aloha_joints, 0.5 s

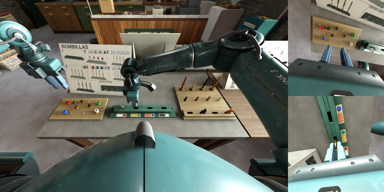R joints 96 5 -107 92 -84 74 -5, 405 48 81, 0 0 -100, -100 0 0, 10. L joints 107 73 -101 105 -84 94 -148, 421 377 190, 0 1 -100, 0 -100 -1, 30. Torso joints 368. Base. Head 0 50. Camera 106 0 492, 64 0 -77, 0 -100 0
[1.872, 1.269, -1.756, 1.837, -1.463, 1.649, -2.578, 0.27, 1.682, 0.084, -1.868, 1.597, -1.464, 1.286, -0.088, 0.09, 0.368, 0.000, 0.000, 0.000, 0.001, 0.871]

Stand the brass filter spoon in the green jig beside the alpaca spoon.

[1.872, 1.269, -1.756, 1.837, -1.463, 1.648, -2.578, 0.27, 1.668, 0.089, -1.881, 1.597, -1.480, 1.272, -0.089, 0.06, 0.368, 0.000, 0.000, 0.000, 0.001, 0.871]
